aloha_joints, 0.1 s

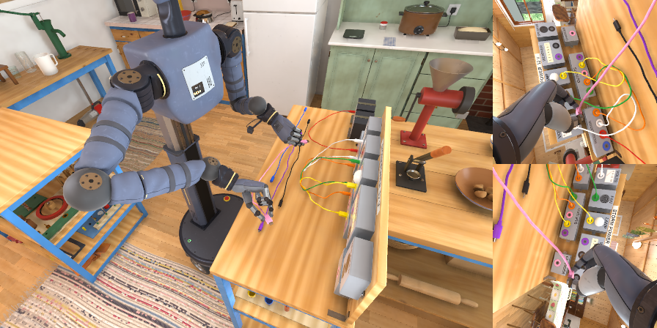R joints 74 60 -112 128 -12 -56 32, 508 -215 1041, 72 -40 -56, 49 87 0, 4, tips 15 34 124, 15 62 126, 7 45 64, -10 43 56, -22 42 51. L joints -7 14 -31 134 -26 -68 -32, 444 154 1040, 60 56 -58, -68 73 0, 5, tips 15 -33 125, 15 -60 126, 7 -45 63, -10 -43 57, -22 -41 51. Torso joints 846. Base. Camera 743 -581 1691, -44 56 -70, 82 56 -7
[-0.129, 0.244, -0.535, 2.339, -0.457, -1.187, -0.563, 0.05, 0.015, -0.033, 0.125, 0.015, -0.060, 0.126, 0.007, -0.045, 0.063, -0.010, -0.043, 0.057, -0.022, -0.041, 0.051, 1.287, 1.046, -1.959, 2.226, -0.212, -0.979, 0.566, 0.04, 0.015, 0.034, 0.124, 0.015, 0.062, 0.126, 0.007, 0.045, 0.064, -0.010, 0.043, 0.056, -0.022, 0.042, 0.051, 0.846, 0.000, 0.000, 0.000]

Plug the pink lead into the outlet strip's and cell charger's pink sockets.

[-0.131, 0.245, -0.536, 2.342, -0.459, -1.186, -0.562, 0.00, 0.015, -0.042, 0.121, 0.016, -0.051, 0.123, 0.007, -0.045, 0.063, -0.010, -0.043, 0.057, -0.021, -0.041, 0.051, 1.287, 1.047, -1.959, 2.229, -0.214, -0.981, 0.566, 0.00, 0.016, 0.043, 0.121, 0.016, 0.053, 0.123, 0.007, 0.045, 0.063, -0.010, 0.043, 0.055, -0.021, 0.041, 0.051, 0.846, 0.000, 0.000, -0.001]
